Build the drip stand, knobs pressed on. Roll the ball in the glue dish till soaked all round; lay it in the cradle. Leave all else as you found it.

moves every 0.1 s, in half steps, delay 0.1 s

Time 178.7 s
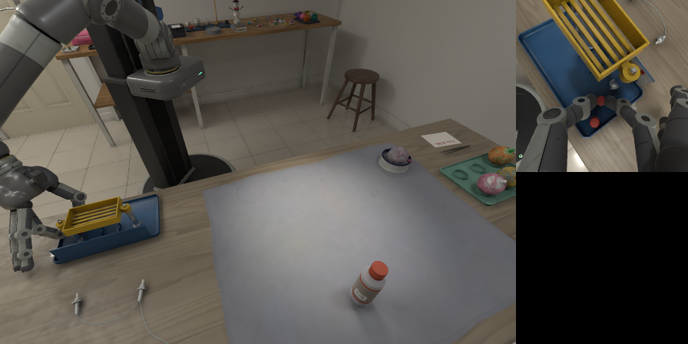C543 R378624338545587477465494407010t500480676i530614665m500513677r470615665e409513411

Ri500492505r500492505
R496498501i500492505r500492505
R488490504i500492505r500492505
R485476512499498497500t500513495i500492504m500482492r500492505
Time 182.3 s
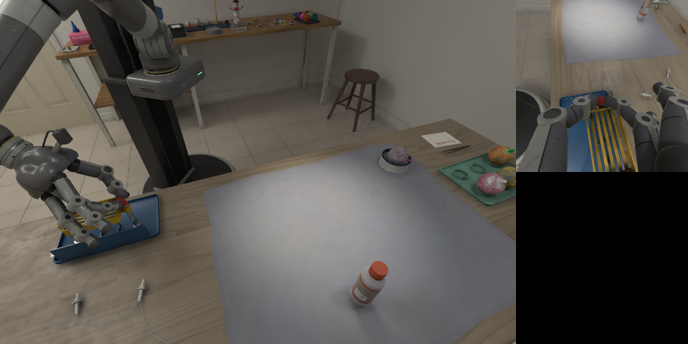C543 R415601339566575498506492400010t500480676i530595676m500514678r470595676e414503418

R506500500501500528500t500520492m500470485
R504502499499500521500t500522490m500467482
R502506501500500513500t500521491i500499501m500468483r500499500
R500508500t500515494i500496502m500476489r500496501
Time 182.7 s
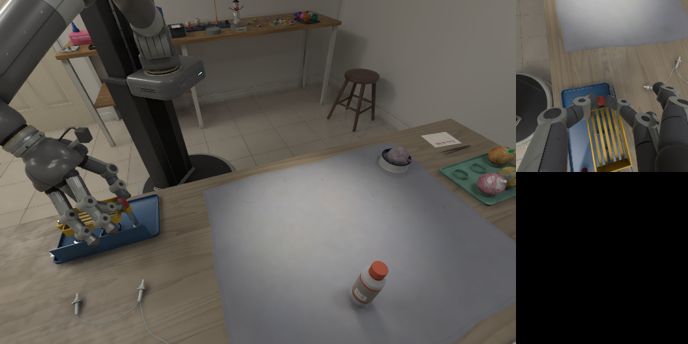C543 R416601339551586498507493400009t500481675i530595676m500514678r470595676e422501421

R500510500t500512495i500497501m500481491r500498501
R500512500t500513495i500499500m500478490
R499512502t500516493i500502499m500474487r500502499
Rt500519492m500470485
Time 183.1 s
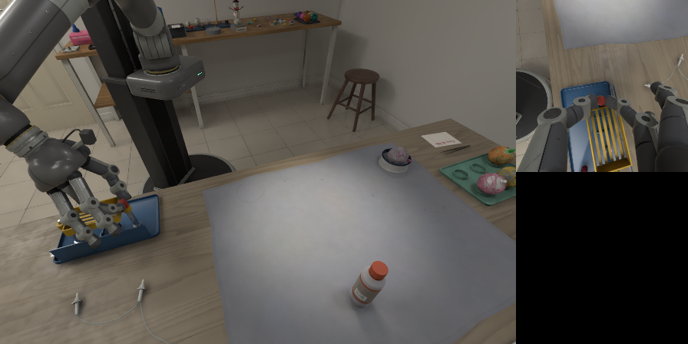C543 R416602339550587498507493400010t500481675i530592677m500514678r470593677e422501421

R499508502t500521491m500466482
R500502500t500524489m500463479
R500498500t500526487m500460476r500501500
R500492500
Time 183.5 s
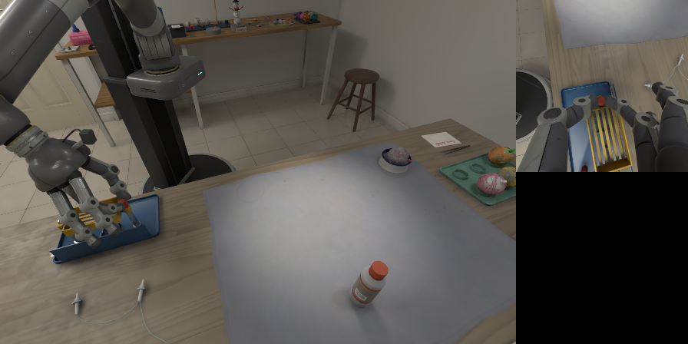C543 R416602339550587498507494400009t500481675i530594676m500514677r470594676e422501421

R500490500t500524489m500463479
Rt500519492i500498501m500470484r500497501
Rt500513495i500495502m500477490r500495502
Rt500511496i500498501m500480491r500497501
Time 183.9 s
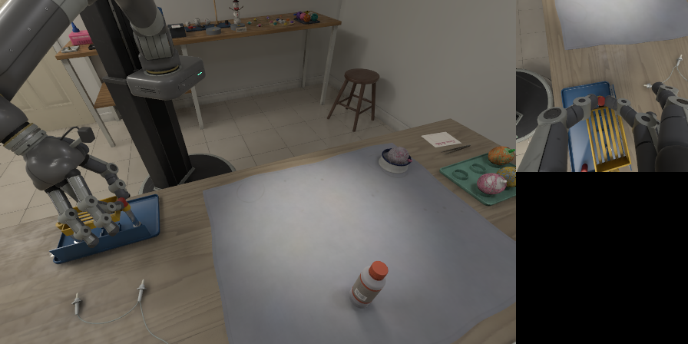C543 R416601339550587498507494400010t500481675i530591677m500514678r470592677e422501421

Rr500500501
R501502503i500503499r500502499
R501506503
R500506500t500506498i500501500m500490496
Rt500501500i500498500m500499500r500499500
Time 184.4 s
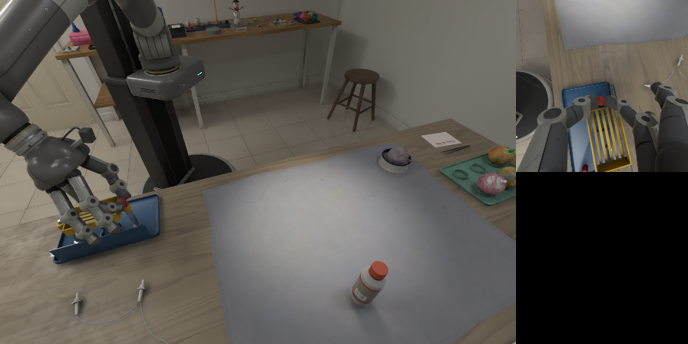C543 R416602339550587498507494400010t500481676i530593677m500514678r470593677e422501421

Rt500499500m500501500
Rt500497500m500502500
Rt500496499m500503499
Rt500494500i500510496m500507500r500509496
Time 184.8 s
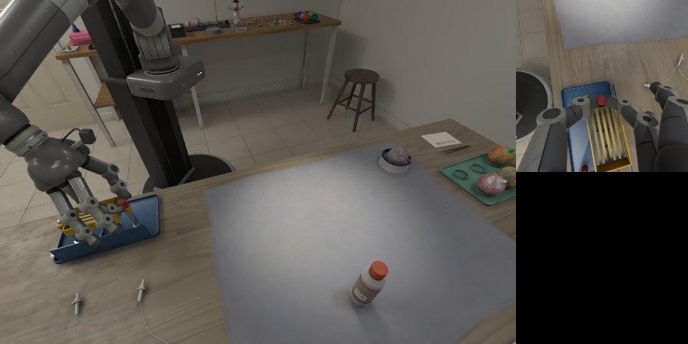C543 R416602339550587498507494400016t500478676i530591677m500517678r470592677e422501421

Ri500520491r500520490
Rt500498500i500524487
Rr500519488
Rt500501500i500515489r500515489
